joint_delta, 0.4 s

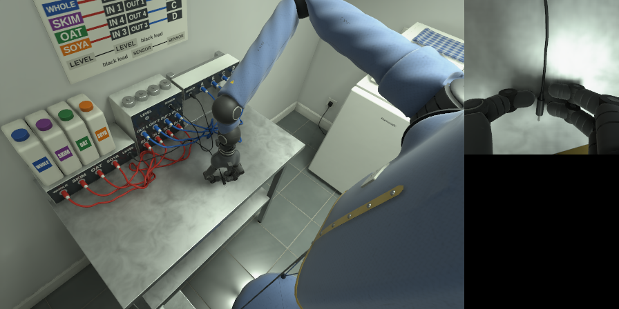R joints 95 30 -127 123 -58 -14 -59, 557 -126 2, 1 1 -100, -55 -83 -1, 18, tips 0 -21 158, 15 19 160, -15 19 160. Torso joints 798. Base. Camera 244 391 898, 31 -55 -77, -80 -59 10

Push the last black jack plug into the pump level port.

R499501500500501498500491t500505500i500496500m500496500 B500500500
